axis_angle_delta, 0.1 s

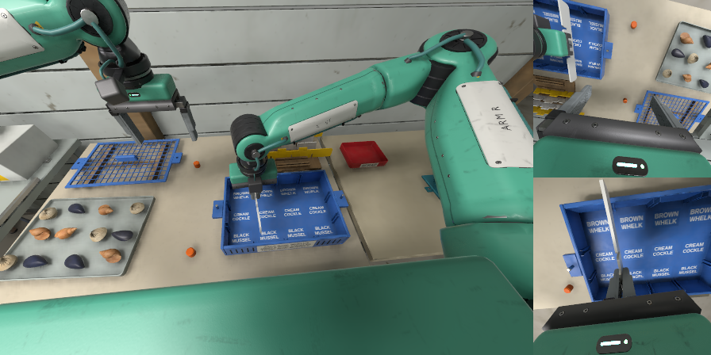R 407 2 135, 1 0 -100, 8 -100 0, 4. L 464 190 315, 0 0 -100, 0 100 0, 110. Base. Camera 127 -5 572, 61 -6 -79, -9 -100 0

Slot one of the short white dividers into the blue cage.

right position: -0.8 0.7 -1.2; rotation: -0.01 0.01 -1.00 4.5; gripper: 0.0
left position: 0.0 0.0 0.0; rotation: 0.51 -0.86 0.06 0.1
base: 0.0 0.0 0.0
